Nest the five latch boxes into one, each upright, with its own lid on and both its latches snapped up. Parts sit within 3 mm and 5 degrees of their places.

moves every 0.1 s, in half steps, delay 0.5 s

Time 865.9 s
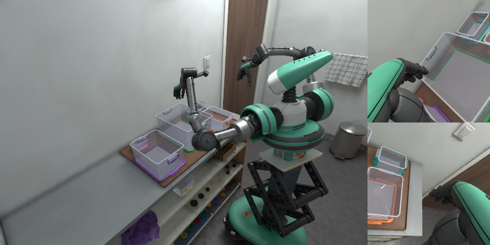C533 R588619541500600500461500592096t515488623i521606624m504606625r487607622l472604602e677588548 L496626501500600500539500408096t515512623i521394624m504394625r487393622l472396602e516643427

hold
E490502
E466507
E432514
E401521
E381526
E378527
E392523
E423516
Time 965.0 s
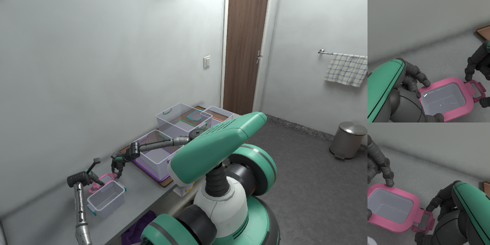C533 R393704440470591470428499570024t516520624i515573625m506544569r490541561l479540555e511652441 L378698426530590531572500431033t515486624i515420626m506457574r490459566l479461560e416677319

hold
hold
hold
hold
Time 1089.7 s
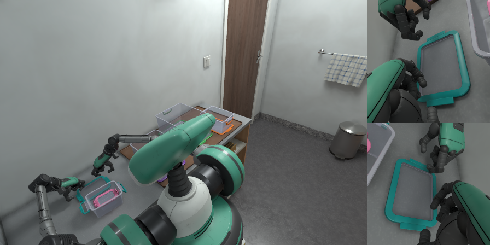C533 R378705440500600500410500457022t517521607i517573608m506543574r490541566l479540560e481654441 L350709413500600500459500409022t517479606i516427608m506456574r490460566l479461559e387671327

B499456499
L506498503 B499465499
B500480500
hold
hold
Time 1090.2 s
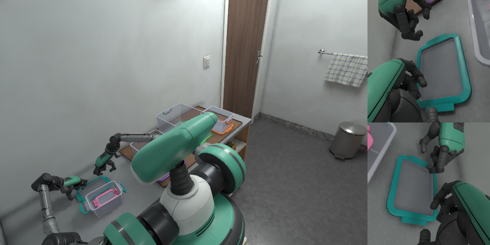C533 R383705446500600500410500457022t517521607i517573608m506543574r490541566l479540560e489654449 L356709419500600500459501409022t517479606i517427608m506456574r490460566l479461559e395671335

hold
hold
hold
hold
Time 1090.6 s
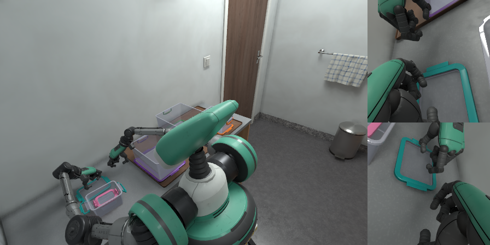C533 R394705457499600499410499457022t517521607i517573608m506543574r490541566l479540560e497654456 L367709430499600499458499409022t517479606i517427608m506456574r490460566l479461559e402671342

hold
hold
hold
hold
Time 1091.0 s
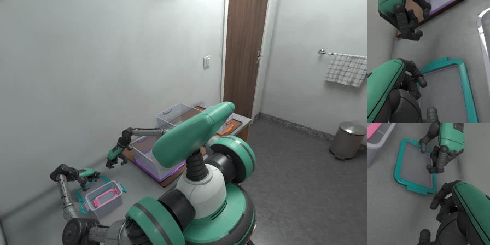C533 R393705455500600500410500457022t517521607i517573608m506543574r490541566l479540560e497654456 L365709428500600500459500409022t517479606i517427608m506456574r490460566l479461559e401671342

hold
Lt500502505i499496506
Lt501511514i498485515
Lt500523517i499474516
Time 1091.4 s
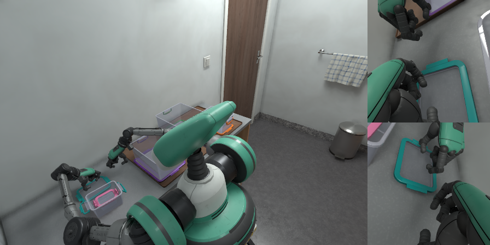C533 R393705455500600500410500457022t517521607i517573608m506543574r490541566l479540560e497654456 L366709429500600500459500409022t517479606i517427608m506456574r490460566l479461559e402671342

Lt499529512i500476510
Lt500522504
Lt498512500i500493499
Lt498504499i500496499
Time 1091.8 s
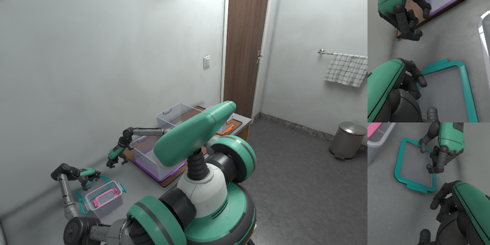C533 R393705455500600500410500457022t517521607i517573608m506543574r490541566l479540560e497654456 L366709429500600500459500409025t517480609i516425611m506456574r490460566l479461559e402671342

hold
hold
R500488500 L503492497500498500500t500492501i500503501
R500474500 L504484493500494500500t500489502i500509502
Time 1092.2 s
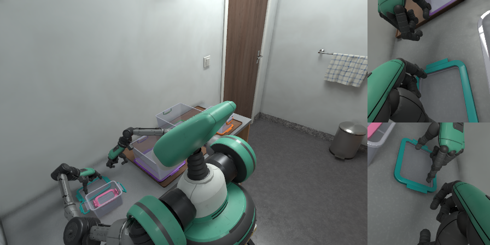C533 R393705455500600500410500457022t517521607i517573608m506543574r490541566l479540560e497654456 L366709429500600500459500409067t517509624i515398625m506456574r490460566l479461559e402671342

R501452499 L504472487500490503500t500488501i500514502
R501434499 L507460482500486503500t500488500i500514501
R501414499 L512446477500482503500t500490500i500511500
R503406500 L513436473499478501500t500490500i500510500
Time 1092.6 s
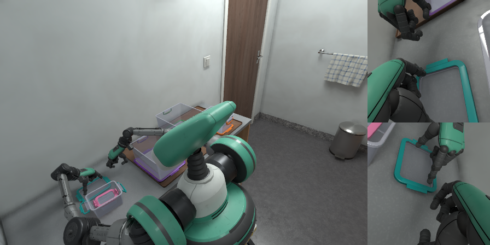C533 R393705455500600500410500457022t517521607i517573608m506543574r490541566l479540560e497654456 L366709429500600500459500409072t515512623i515394624m506456574r490460566l479461559e401671341

R514406503500504500500e513452510 L513434470499474501500t500497500i500502500
R528416506500510500500 L514436469500472503500t500492500i500506500m500500498r500500498l500500499
R548432512500516503500 L516446468500472503500t500498500i500502500m500500501r499500500l500500501
R565450515500522503500 L516456468500472503500i500502500m500500501l500499500
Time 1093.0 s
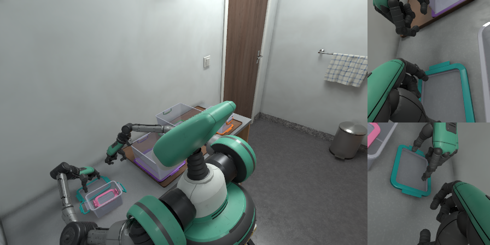C533 R393694455500600500410500457022t517521607i517573608m506543574r490541566l479540560e497648457 L367702426498600500467499406048t515497625i515410626m506456574r490460566l479461559e400671334

R583464519500530503500 L514470466500472503500t501493499i501507499m500500499r500500499l500500499
R595474519499534504500e614482551 L514480466500472503500t500500499i500501500m499500500r501500500l501500500
R600480519500534506500 L516490465497472503500t500494499i500507499m500500499r500500499l500500499
R602480521500534503500 L516496465497472503500t500504500i500497500m500500501r500500501l500500501
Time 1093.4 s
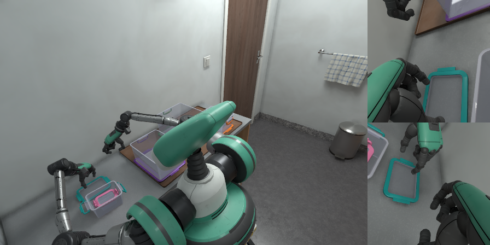C533 R397675456499600500408499462022t517521607i517573608m506543574r490541566l479540560e503640462 L370689419496600499486499401037t515489625i515417626m506456573r490460565l479461559e398669324

R602480521500536503500 L514500466499472504500i500497500
R602480521500536503500 L514502466500472503500
R602480521500536503500 L514506466500472503500
R602480521500536503500e602492493 L514508466499470504500
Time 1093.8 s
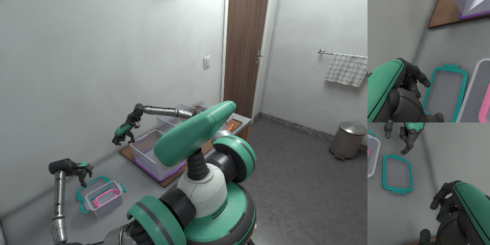C533 R415668461496600501402496483022t517521607i517573608m506543574r490541566l479540560e526636472 L372683412494600498507499400031t515485624i515421626m506456573r490460565l479461559e398668314

R600480522500534503500 L514510466499470504500
R600480522500534503500 L516514465497472503500
R599482521500536503500 L514516466497474503500
R597482519500534503500 L513516470500474503500
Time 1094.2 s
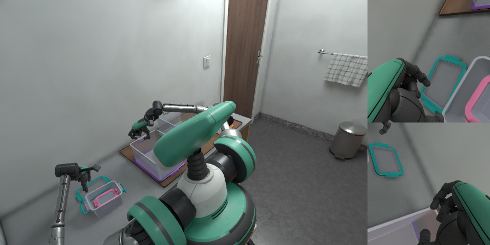C533 R436664465492600503401492509022t517521607i517573608m506543574r490541566l479540560e549636474 L376683405492600496528499404035t515488624i515419625m506456574r490460566l479461560e400666305

R586482519500530503500 L512514475500478503500
R572484516499526501500 L509510480499484501500
R551490512500518500500 L506508486499488501500
R532494507500512500500 L503506492499492501500
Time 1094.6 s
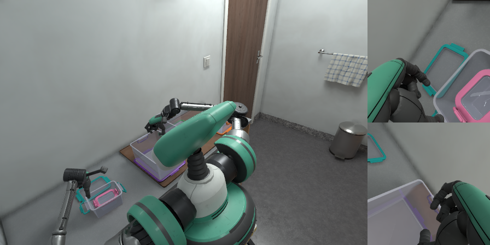C533 R457660470490599505407488534022t517521607i517573608m506543574r490541566l479540560e570636470 L379686397490599494548499412035t515488624i515419626m506456574r490460566l479461560e402665298

R516496504 L501504496e500492497
R504498501
hold
hold
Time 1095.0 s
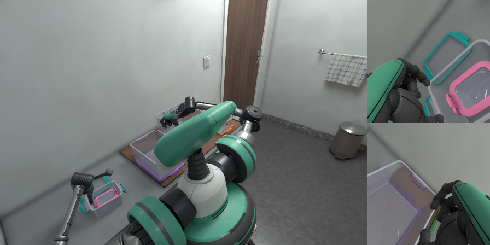C533 R474656473488599507416486553022t517521607i517573608m506543574r490541566l479540560e583639464 L381689392489599492560500420035t515488624i515419626m506456574r490460566l479461560e403663294

R500500500
hold
hold
L504506501
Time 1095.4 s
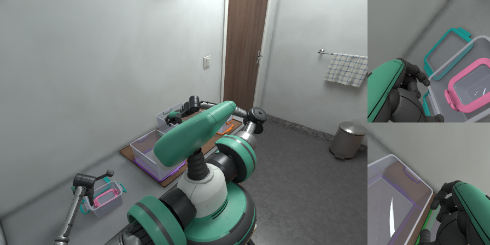C533 R477656474488599508418486556022t517521607i517573608m506543574r490541566l479540560e584639463 L381689391489599492562500422035t515488624i515419626m506456574r490460566l479461560e403662293

L508514506
L510528507499502499500
L508536506
L506540503501502499500
L503540500
L501532499500500500500
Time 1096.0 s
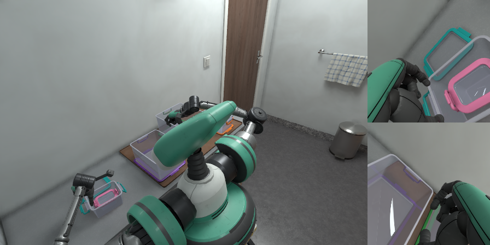C533 R477656474488599508418486556022t517521607i517573608m506543574r490541566l479540560e584639463 L381690392489599492562500421035t515488624i515419626m506456574r490460566l479461560e403663294

L501520499
L501510501
L500504500
hold
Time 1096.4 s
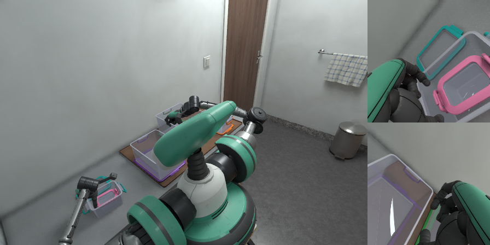C533 R477656474488599508418486556022t517521607i517573608m506543574r490541566l479540560e584639464 L383698393489599492561500421035t515488624i515419626m506456574r490460566l479461560e404665293

hold
Lt500502501
Li499498500
Lt499503501
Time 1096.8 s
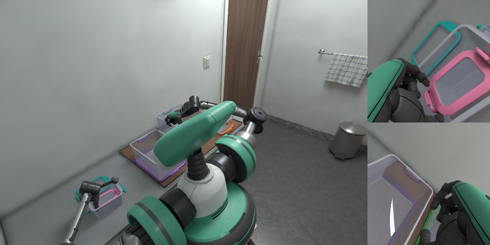C533 R477656474488599508418486556022t517521607i517573608m506543574r490541566l479540560e584639464 L383702393489599492561500421034t515486624i515420626m506456574r490460566l479461560e404666293

L499500499
Li500498499
Lt500501499
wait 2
Lt500497500i500505501
Lt500491500i500511501
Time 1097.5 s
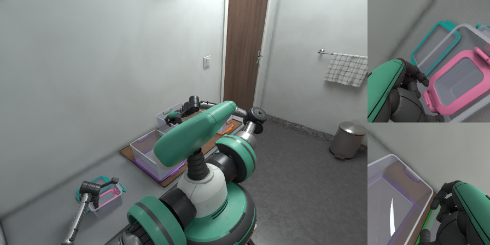C533 R477656474488599508418486556022t517521607i517573608m506543574r490541566l479540560e584639464 L383702393489599492561500421035t515488625i515419625m506456574r490460566l479461560e404666292

Lt500497500i500503500
Lt501487498i501511498m500500498r500500498l500500498
Lt501479495i502519495m500500497r500500497l501500497
Lt502477495i503521495m500500497
L500498500m500500497r500500497l501499497
L500496500i503521495m500500497r500500497
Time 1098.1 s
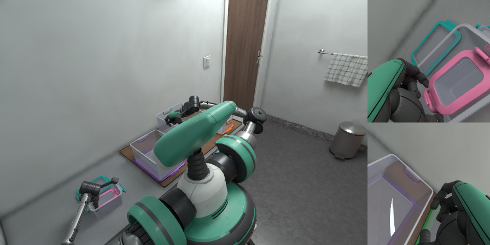C533 R477656474488599508418486556022t517521607i517573608m506543574r490541566l479540560e584639464 L383702393489599492561500421026t515482625i515426626m506456574r490460566l479461560e404666292

L500494500m500500497l500500498
L500492500m500500497r500500497l500500498
L500492500
L500492500m500500497r500499497l500499498
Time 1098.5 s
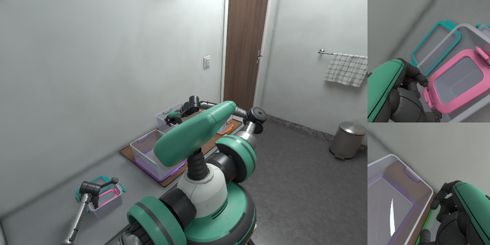C533 R477656474488599508418486556022t517521607i517573608m506543574r490541566l479540560e584639464 L383702393489599492561500421022t515478624i516427625m506456571r490460563l479461557e404666292

L500494500
Lm500500497r500499498l500499498
hold
hold
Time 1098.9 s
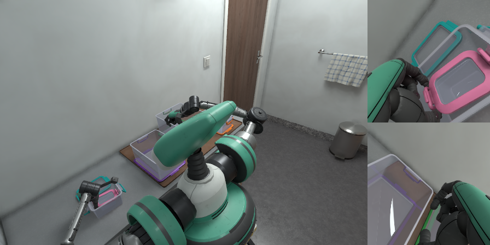C533 R477656474488599508418486556022t517521607i517573608m506543574r490541566l479540560e584639464 L383701393489599492561500421022t515479624i516428625m506456567r490460560l479460554e404665293

L500500500500496500500t502483496i501516496m500499499r499499499l500499499
L499502499499492499500t502486497i501513497
L499504496499490499500t502488498i500511498
L496506496500488500500t501490498i500510498r500498499
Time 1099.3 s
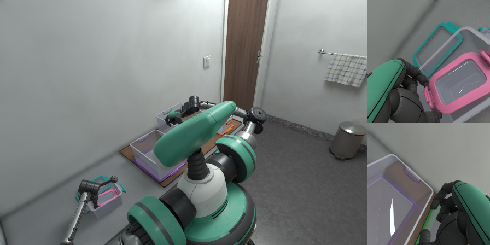C533 R477656474488599508418486556022t517521607i517573608m506543574r490541566l479540560e584639464 L383700393489599492561500421022t515479624i516428625m506456564r490459558l478459552e404665293

L497506497499492501500t501491498i501509498
L499504499499496499500t500492499i501508499
L500502500500498500500
Lt500492499
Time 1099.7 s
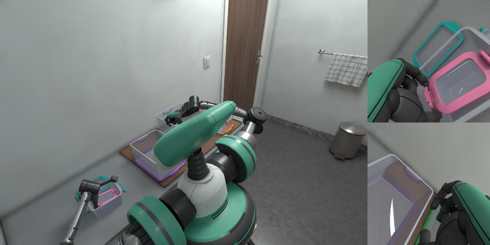C533 R477656474488599508418486556022t517521607i517573608m506543574r490541566l479540560e584639463 L383700393490599491564499423022t515479624i516427625m506455563r490458556l478458551e404666294

Li501507499
Lt501493499
Lr500500501
hold
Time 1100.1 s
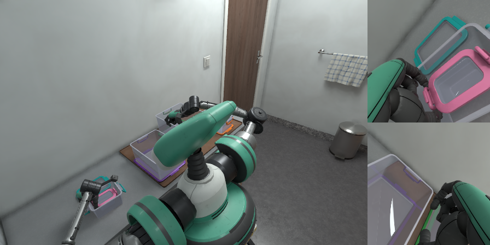C533 R477656474488599508418486556022t517521607i517573608m506543574r490541566l479540560e584639464 L382701392491599490568499426023t516479624i515427625m506455563r490457556l478458551e404667294

Lt500493499m500500501r500501501l501501501
L500498500500502500500
L500500500500506500500
L500500500500506500500
L500502500500504500500
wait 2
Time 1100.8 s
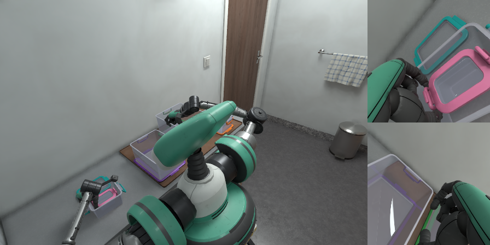C533 R477656474488599508418486556022t517521607i517573608m506543574r490541566l479540560e584639464 L382702392490599490568499426023t516479625i515427625m506455563r490457557l478458551e404667294

hold
Lt500497499i500503499
Lt501500500i500501500
Lt500501500i500499500
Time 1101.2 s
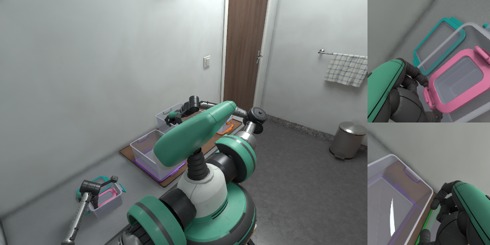C533 R477656474488599508418486556022t517521607i517573608m506543574r490541566l479540560e584639463 L382702392490599490565499424023t516479625i515427625m506455564r490458557l479459552e404666293

Lt500501500i500498500
Lt500502500i500498500
Lt500503500i500497500
Lt500503500
Lm500501505r500500502l500500503
L500498500m500500506r500503504l500501503
Lm500500506r500502506
L500496500m500500506r500500504l501502503
L500494500r500500504l501501503
L500486500l501501503
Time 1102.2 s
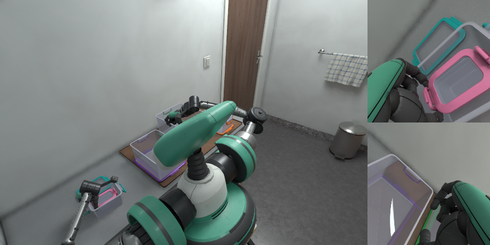C533 R477656474488599508418486556022t517521607i517573608m506543574r490541566l479540560e584639464 L382702392490599490565499424030t516484625i515423625m506455564r490458557l479459552e404666293

L500480500r500500502l500500502
L500468500m500500501r500500502l500500502
L500454500
L500448500
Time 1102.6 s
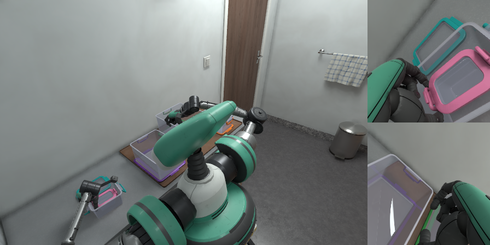C533 R477656474488599508418486556022t517521607i517573608m506543574r490541566l479540560e584639464 L382701392490599490565499424030t516484624i515422625m506456572r490459563l479461556e404666294

L500456500
L500472500
hold
hold
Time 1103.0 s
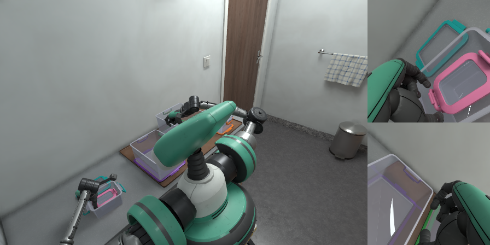C533 R477656474488599508418486556022t517521607i517573608m506543574r490541566l479540560e584639464 L382696392490599490565499424030t516484624i515422625m506456574r490460566l479461559e403665295

L500500500
hold
hold
L500508500
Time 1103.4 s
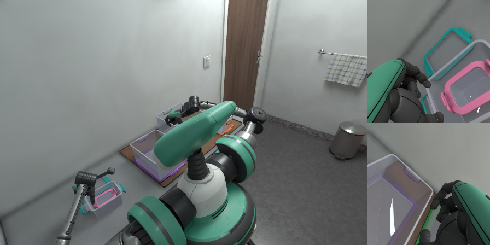C533 R477656474488599508418486556022t517521607i517573608m506543574r490541566l479540560e584639464 L382688392490599490565499424030t516484624i515422625m506456574r490460566l479461559e402664296

L500520500
L500532500
L501538499501500501500
L501544499
L501542499
L500532500
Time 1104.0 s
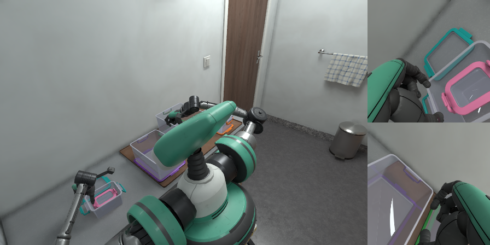C533 R477656474488599508418486556022t517521607i517573608m506543574r490541566l479540560e584639463 L382690392490599490565499424030t516484624i515422625m506456574r490460566l479461559e402665296

L500522500
L500510500
hold
hold
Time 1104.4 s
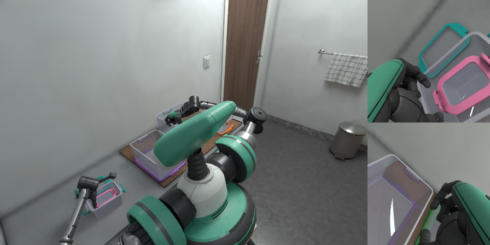C533 R477656474488599508418486556022t517521607i517573608m506543574r490541566l479540560e584639463 L382698392490599491565500424030t516484624i515422625m506456574r490460566l479461559e404666294

hold
Lt500495500i500505500
hold
Li500505500
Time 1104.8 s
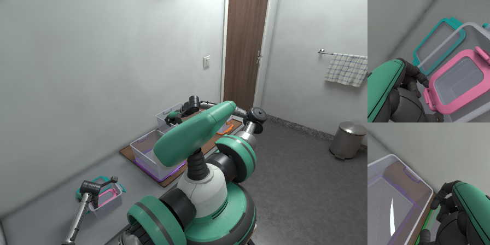C533 R477656474488599508418486556022t517521607i517573608m506543574r490541566l479540560e584639463 L382702392490599491565500424030t516484624i515422625m506456574r490460566l479461559e404667293

Lt500499500i500505500
Lt500493499i501507499m500500499r500500499
Lt500485497i501515497m500500497r500500497l500500498
Lt501477494i502520494l501500497
Lm500500497r500500497
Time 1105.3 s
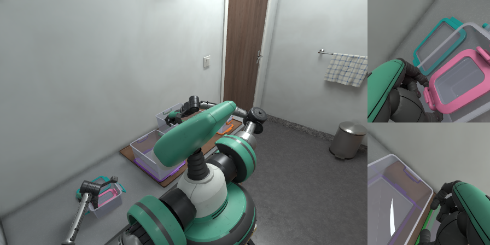C533 R477656474488599508418486556022t517521607i517573608m506543574r490541566l479540560e584639464 L382702392490599491565500424025t516481625i515426626m506456574r490460566l479461559e404667293

Lt502477494i503522494m500500497r500500497l501499497
L500496500t502478495m500500497r500500497
L500494500m500500497r500500497l500500498
L500492500m500500497r500500497l500500498
L500492500
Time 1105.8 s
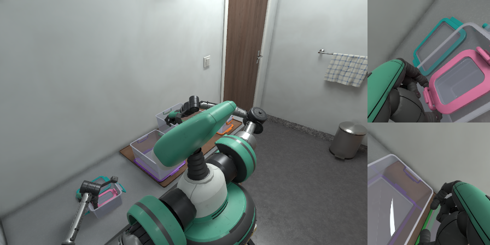C533 R477656474488599508418486556022t517521607i517573608m506543574r490541566l479540560e584639464 L382702392490599491565500424022t515479624i515428625m506456571r490460563l479461557e404667293

L500492500m500500497r500499497l500499498
hold
L501496499m500500497
Lm500499498r499499499l500499499
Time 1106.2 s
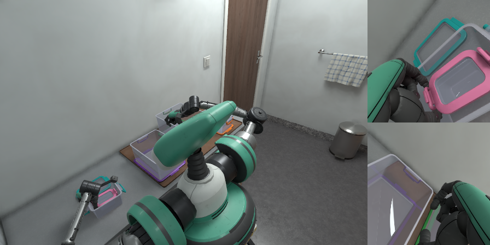C533 R477656474488599508418486556022t517521607i517573608m506543574r490541566l479540560e584639464 L382701392490599491565500424022t515479624i515428625m506456567r490460560l479460554e404667293

hold
hold
L497502500t501482496i502518496r500499499l500499499
L497504500500498500500t501485497i502515497
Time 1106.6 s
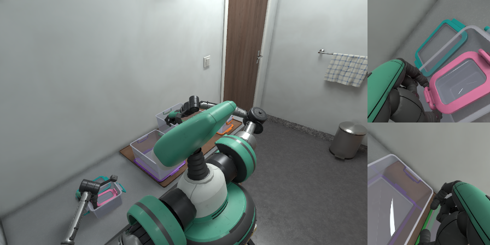C533 R477656474488599508418486556022t517521607i517573608m506543574r490541566l479540560e584639464 L382700392490599491565500424022t515479624i515428625m506456564r490459557l479460552e404667294

L499506499500496500500t501487498i502513498r500499499
L499508499t501489498i502512498
L500506500500498500500t501490498i502511498
L500504500i501510498
Lt501491498i501509498
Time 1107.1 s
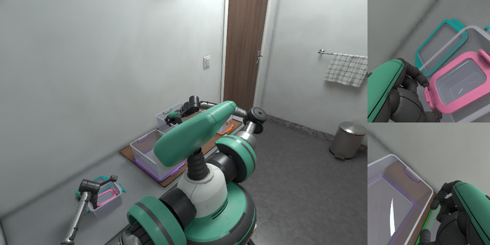C533 R477656474488599508418486556022t517521607i517573608m506543574r490541566l479540560e584639464 L381700392490599491565500424023t515479624i515428625m506455563r490458556l478458551e404667294

hold
Lt501491499
Li501508499l500501501
Li500508499r500500501
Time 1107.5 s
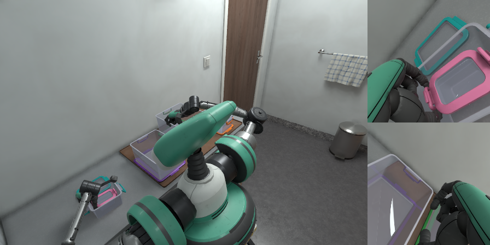C533 R477656474488599508418486556022t517521607i517573608m506543574r490541566l479540560e584639463 L381702392490599491567500426023t515480624i516428626m506455563r490457556l478458551e404667294

hold
Lt500492499m500500501
L500502500l501500500
L500502500500498500500
hold
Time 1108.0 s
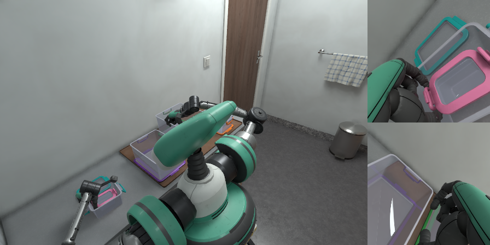C533 R477656474488599508418486556022t517521607i517573608m506543574r490541566l479540560e584639463 L381702392490599491567500426024t515480624i515427625m506455563r490457556l478458551e404667294

L500502500
hold
hold
hold
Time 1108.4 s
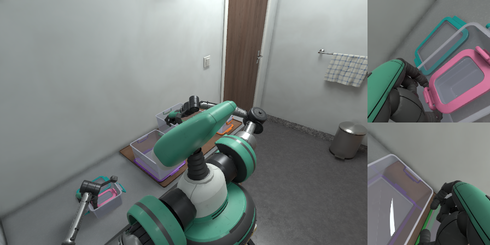C533 R477656474488599508418486556022t517521607i517573608m506543574r490541566l479540560e584639463 L381702392490599491567500426024t515480625i514427626m506455564r490457557l478459552e404667294

Lt501496499i501504499
Lt501500500i500501500
Lt500501500i500499500
Lt500502500i500498500
Lt500502500i500498500
Lt500503500i500497500
Lt500503500i500497500
hold
Li500498500
Li500498500
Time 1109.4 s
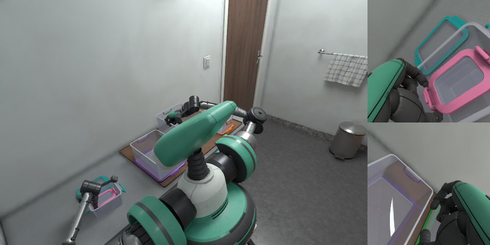C533 R477656474488599508418486556022t517521607i517573608m506543574r490541566l479540560e584639464 L381702392490599490567500426027t515482625i514425625m506455564r490457557l478459552e404667294

hold
L500498500i500498500
L500496500e497492500
L500492500
L500486500
L500480500m500501501r500501501l500501501
L500468500t500499500i500501500m500501505r500502503l500501504
L500452500m500501507r500502507l500501503
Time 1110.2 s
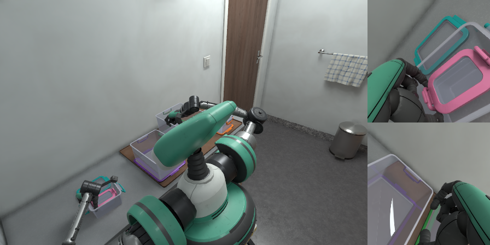C533 R477656474488599508418486556022t517521607i517573608m506543574r490541566l479540560e584639464 L381702392490599490567500426032t515485625i514422625m506455564r490457557l478459552e404667294

L500448500m500501507l501502504
L500458500i501501500m500500505l501502503
L500472500m500500503r500500502l501501503
Lm500500502r500500502
